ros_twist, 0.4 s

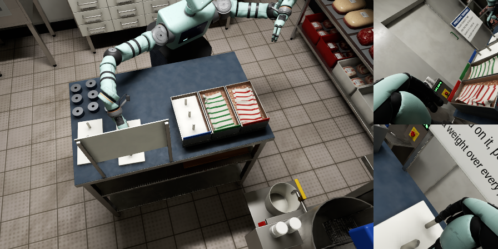R 558 -650 944, 0 0 -100, 99 -16 0, 48, tips 13 -2 105, 13 79 105, 5 37 62. L 585 193 1117, 27 -34 -90, -55 71 -44, 24, tips 12 -21 105, 18 -57 105, 4 -57 105. Base. Camera 1218 -752 2075, -42 28 -87, 55 83 0

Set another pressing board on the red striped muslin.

right_twist: {linear: {x: -0.001, y: 0.000, z: -0.020}, angular: {x: 0.00, y: 0.00, z: 0.00}}
right_gripper: {position: 0.042}
right_thumb: {thumb_x: 0.000, thumb_y: 0.001, thumb_z: 0.000}
right_index: {index_x: 0.000, index_y: -0.013, index_z: 0.000}
right_middle: {middle_x: 0.003, middle_y: 0.001, middle_z: -0.002}
left_twist: {linear: {x: 0.000, y: 0.000, z: 0.000}, angular: {x: 0.00, y: 0.00, z: 0.00}}
left_gripper: {position: 0.024}
left_thumb: {thumb_x: 0.000, thumb_y: 0.000, thumb_z: 0.000}
left_index: {index_x: 0.000, index_y: 0.000, index_z: 0.000}
left_middle: {middle_x: 0.000, middle_y: 0.000, middle_z: 0.000}
cmd_vel: {linear: {x: 0.000, y: 0.000}, angular: {z: 0.000}}
